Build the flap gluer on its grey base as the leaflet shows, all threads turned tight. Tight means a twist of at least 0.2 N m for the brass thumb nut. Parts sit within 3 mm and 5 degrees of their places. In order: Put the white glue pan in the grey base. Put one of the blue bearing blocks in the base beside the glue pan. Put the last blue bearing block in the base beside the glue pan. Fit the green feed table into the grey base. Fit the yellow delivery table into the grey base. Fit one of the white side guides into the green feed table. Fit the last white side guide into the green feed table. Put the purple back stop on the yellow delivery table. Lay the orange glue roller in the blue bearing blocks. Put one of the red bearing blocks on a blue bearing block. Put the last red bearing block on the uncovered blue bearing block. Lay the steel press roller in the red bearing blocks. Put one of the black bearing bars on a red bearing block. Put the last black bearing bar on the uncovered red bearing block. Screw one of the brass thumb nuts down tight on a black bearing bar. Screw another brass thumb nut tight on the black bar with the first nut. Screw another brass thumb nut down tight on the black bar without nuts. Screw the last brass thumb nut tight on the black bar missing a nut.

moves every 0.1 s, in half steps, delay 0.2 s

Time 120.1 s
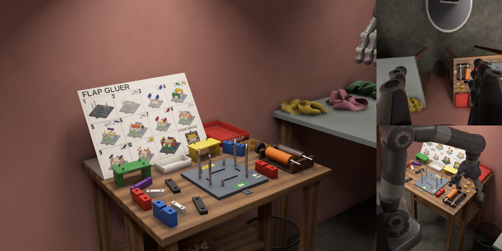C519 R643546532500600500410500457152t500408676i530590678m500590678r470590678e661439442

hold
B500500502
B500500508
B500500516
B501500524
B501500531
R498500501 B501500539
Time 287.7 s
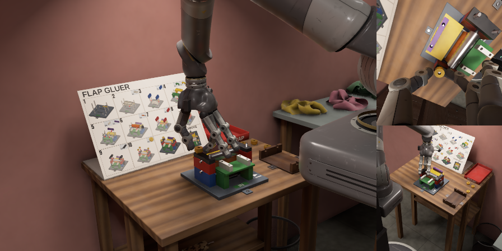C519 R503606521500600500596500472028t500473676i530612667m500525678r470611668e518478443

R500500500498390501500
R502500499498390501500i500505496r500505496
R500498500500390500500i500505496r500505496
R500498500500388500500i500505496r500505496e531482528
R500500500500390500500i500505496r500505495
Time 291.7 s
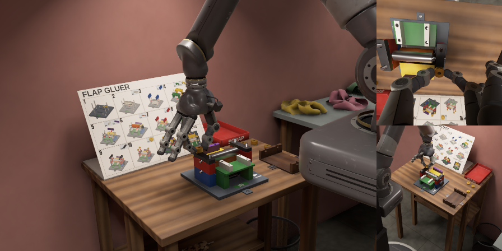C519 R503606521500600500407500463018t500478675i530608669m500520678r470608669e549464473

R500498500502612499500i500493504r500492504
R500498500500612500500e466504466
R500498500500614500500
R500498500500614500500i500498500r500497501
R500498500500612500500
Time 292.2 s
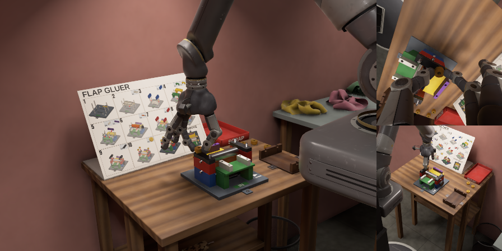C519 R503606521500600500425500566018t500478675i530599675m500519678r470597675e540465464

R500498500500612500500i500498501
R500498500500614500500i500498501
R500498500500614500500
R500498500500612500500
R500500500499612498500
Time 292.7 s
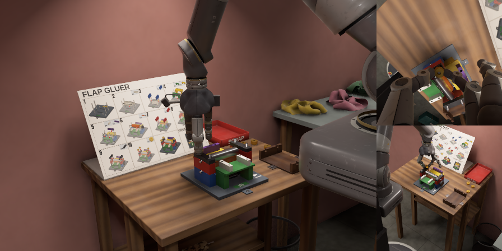C519 R503606521500600500526500597018t500478675i530596676m500519678r470595676e531468456

R500498500499614498500e456528460
R500498500500614500500
R500500500502612499500
R500500500500614500500
R500500500500614500500
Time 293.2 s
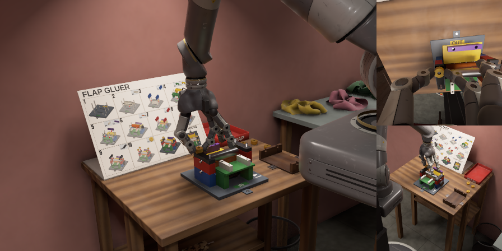C519 R503606521500600500598500520018t500478675i530595676m500519678r470595676e520476446

R500498500500614500500
R500498500500614500500
R500500500500614500500
R500500500500612500500
R500500500500610500500
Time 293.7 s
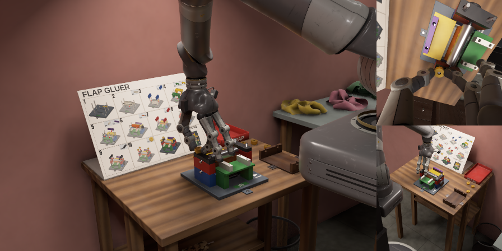C519 R503606521500600500562500422018t500478675i530595676m500520678r470595676e510488436

R501500502500596500500
R501498502500576500500
R501498502500544500500
hold
hold
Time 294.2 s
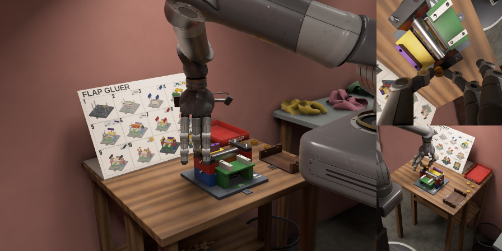C519 R503606521500600500479500402018t500478675i530595676m500519678r470595676e504498431

Rt500511496m500482493
R501498502502494499500t500504499m500494498
R501498502502478499500t500499500m500501500
R503496501500460500500t500498500m500502500
R503498501500434500500t500496500m500502500
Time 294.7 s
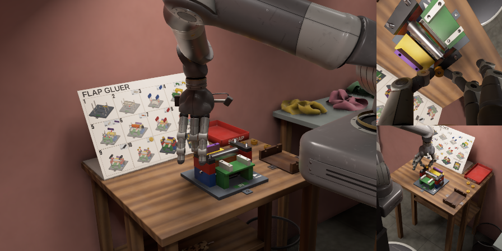C519 R503606521500600500481500402020t500478676i530595676m500521678r470595676e504497431

R502500499500410500500m500502500
R500500500500402500500t500498500
R497498499500402500500
R499498498500400500500t500499500i500511494m500501500r500511494
R500500500500400500500i500517491r500517491
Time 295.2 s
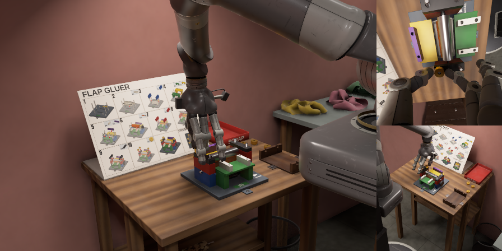C519 R503606521500600500554500416027t500474676i530595676m500524679r470595676e511486437

R500504500500400500500i500517490r500517490
R500506500500402500500t500499500i500516489r500515490
R502504499500402500500i500513490r500513490
R502502499500400500500m500501500r500510492
R500500500500400500500i500505496r500506495
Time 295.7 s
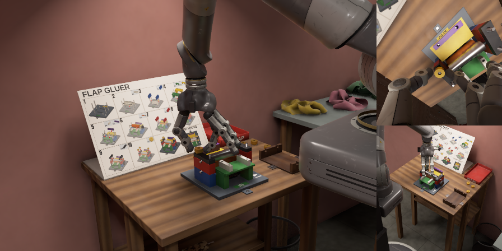C519 R503607521500600500600500497028t500473676i530617663m500525678r470616664e520476446

R500500500500402500500i500503498
R500498500500402500500r500502499
R500498500500402500500
R500500500500412500500i500501499e524488523
R502500499498428501500i500502498
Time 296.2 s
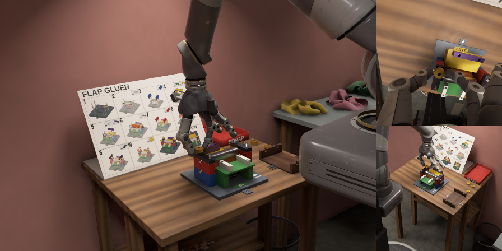C519 R503607521500600501559499581030t500473676i530623658m500525678r470625657e529469455

R500500500498458501500
hold
Ri500503497
hold
Rt500504500i500502498m500495500
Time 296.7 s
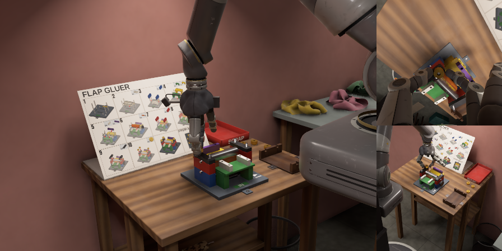C519 R503607521500600500518500598030t500473676i530623659m500525678r470625657e532468458

R502498499500506500500t500505500m500494500
R500500500500514500500m500494500
R500500500500520500500t500505500m500494500
R500500500500526500500t500504499m500492497
R500500500500542500500t500512495i500499501m500480491r500496503
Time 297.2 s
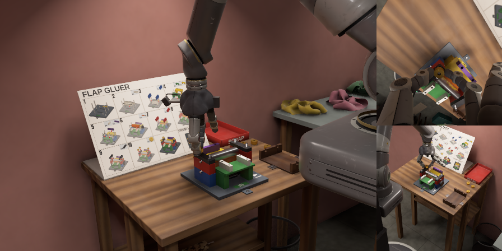C519 R503607521500600500526500597022t500476676i530622660m500521679r470625657e531468457

R500500500500556500500t500520491i500495504m500469484r500492506
R502500499499568498500t500521491i500492506m500467484r500493506
R504500498499574498500i500492506r500492506
R504498495500578500500i500492506r500492506
R504498495500580500500i500492505r500492506
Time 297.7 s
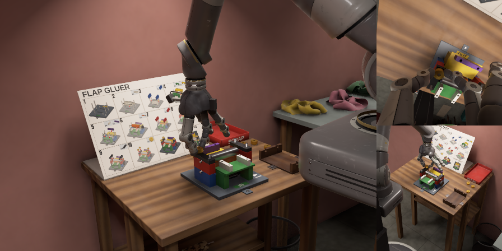C519 R502607522500600500569500572018t500478675i530615665m500519678r470618663e526472452

R501500497500576500500i500493504r500492505
R499500498500572500500i500495503r500492505
R499498498500566500500i500494503r500494504
R500498500500558500500i500494503r500494503e476522477
R500500500500544500500
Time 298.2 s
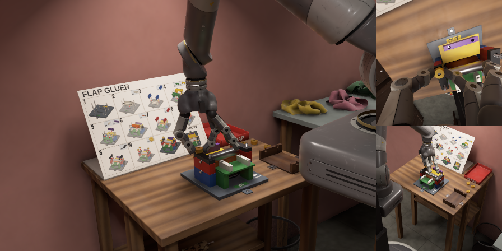C519 R503607521500600500600500509018t500478675i530605672m500520678r470605672e520476446

R499500498500532500500i500495502r500498501
Ri500495502r500496502
R497500495498506501500
hold
hold
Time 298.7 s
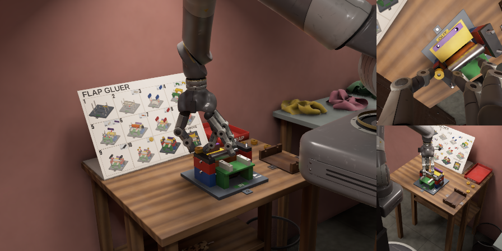C519 R503607522501600500598500479018t500478675i530596675m500519678r470599675e516480443

R499498494t500515494m500475489
Rt500505498m500491497
R496496493t500499500m500501500r500501500
Rt500498500m500502500
Rt500497500m500503500
R501498497500498500500t500496500m500502499r500499500
Rt500492500i500514493m500506499r500512493
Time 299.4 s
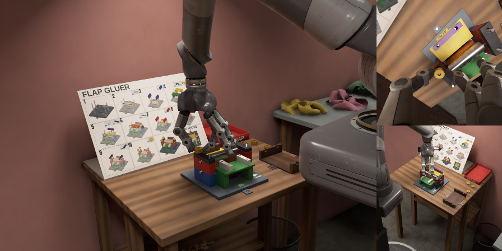C519 R503607521500600500597500477024t500476675i530596676m500523679r470598676e517479443

R501494502t500495500i500520489r500515491
R506478506500496500500i500519488m500504500r500516490
R514462513500486500500t500499500i500513490r500513490
R536458533500460500500i500510492r500512491
R557462555500434500500i500507494r500509492
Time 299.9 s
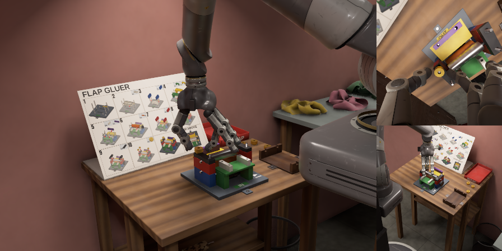C519 R504603522500600500598500481036t500470676i530615665m500529678r470613666e519476443

R563476561498416501500i500504496
R560492556498404501500i500502498
R556502552500400500500r500502499
R555506550500398500500
R556510552500400500500
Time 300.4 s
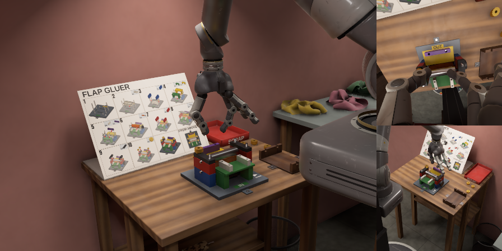C519 R520597537500600500580500560037t500469676i530624657m500529678r470624657e534468460

R556514552500400500500
R556516552500400500500
R553516551501400502500
R555520550501400502500
R555522550500400500500
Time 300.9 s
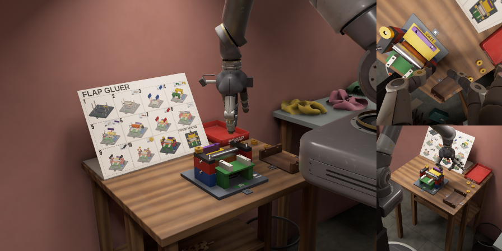C519 R534600550500600500505500600037t500469676i530624657m500529678r470625657e549468478

R555524550500400500500
R552524549501400502500e550520550
R555526550501400502500
R552528549502400499500
R556534552502404499500
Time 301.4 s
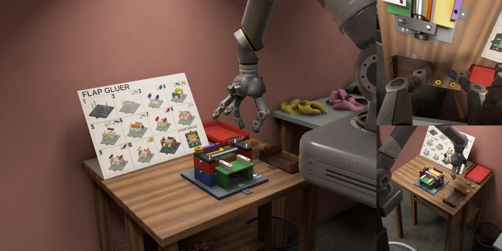C519 R549607564500600499420500559037t500469676i530624657m500529678r470625657e564474493

R558542557501414502500
R557548553501432502500
R541544537500460500500
R519530519502484499500
R506514506
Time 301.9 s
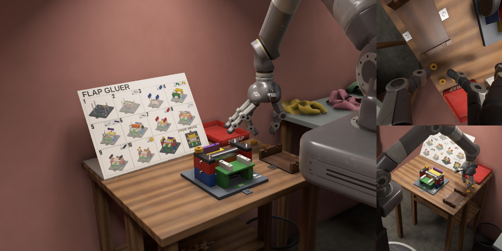C519 R564618579500600499401500485037t500469676i530624657m500529678r470625657e578486506

hold
hold
R500498500
hold
R500500500
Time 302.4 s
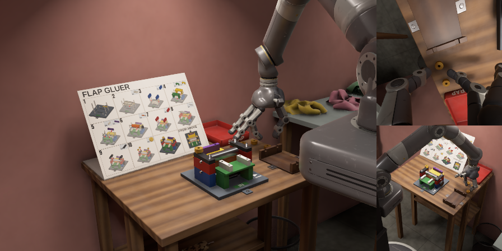C519 R566621580500600500402500481037t500469676i530624657m500529678r470625657e579487507

R500510500
R499524498
R499534498
R500536500
R500530500
R500524500
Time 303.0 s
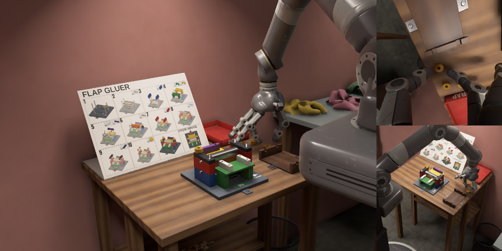C519 R566627580500600500402500481037t500469676i530624657m500529678r470625657e578491509

R500514500
hold
hold
Rt500502500m500498500
Rt500504500m500495500
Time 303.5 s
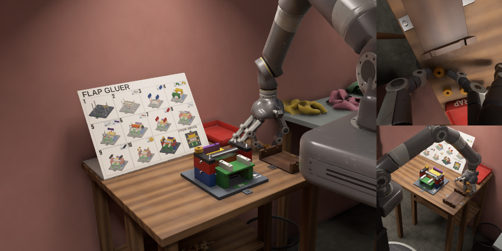C519 R566631580500600500402500481036t500470676i530624657m500529678r470625657e578493510

Rt500504500
Rt500504500m500495500
Rt500504500m500495500
Rt500504500m500495500
Rt500504500m500495500
Rt500499500m500499500
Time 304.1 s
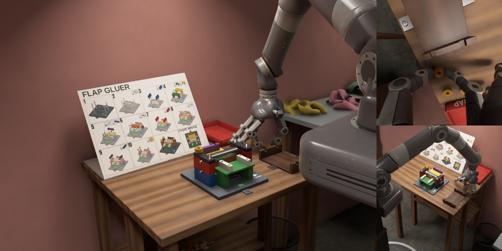C519 R566631580500600500402500481023t500475676i530624657m500521678r470625657e578493510

Rt500503499i500498502m500494498r500499501
Rt500507497i500494505m500487495r500495504
Rt500511496i500493506m500483493r500492507
R500486500i500492506r500493506
R500466500t500511496i500492506r500492506
